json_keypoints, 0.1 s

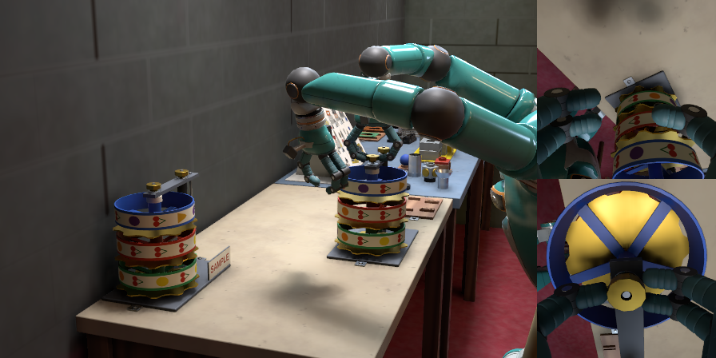R 451 128 223, 0 0 -100, 100 -1 0, 26, tips 0 -23 129, 12 21 130, -12 19 130. L 506 329 204, -14 -22 -96, 84 -55 0, 41, tips 0 29 130, 12 -28 131, -12 -28 131. Base. Camera 82 1750 597, 35 -90 -24, -93 -36 -1
{"right": {"points": [450.9, 127.2, 343.1, 427.8, 127.8, 223.2, 473.8, 127.3, 223.1], "thumb": [0.0, -23.2, 129.1], "index": [11.5, 20.7, 130.2], "middle": [-11.5, 19.1, 130.1]}, "left": {"points": [522.3, 355.9, 319.6, 530.8, 312.6, 203.9, 480.2, 345.9, 203.7], "thumb": [0.0, 29.3, 129.7], "index": [11.5, -28.3, 130.9], "middle": [-11.5, -28.4, 130.8]}, "base": [0.0, 0.0, 0.000]}

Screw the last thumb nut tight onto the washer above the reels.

{"right": {"points": [450.8, 127.5, 342.9, 430.1, 117.8, 222.9, 471.1, 137.5, 222.9], "thumb": [0.0, -23.4, 129.0], "index": [11.5, 20.5, 130.0], "middle": [-11.5, 18.1, 129.9]}, "left": {"points": [522.5, 355.7, 319.8, 531.0, 312.4, 204.1, 480.3, 345.8, 203.9], "thumb": [0.0, 29.7, 129.7], "index": [11.5, -28.6, 130.8], "middle": [-11.5, -29.1, 130.6]}}
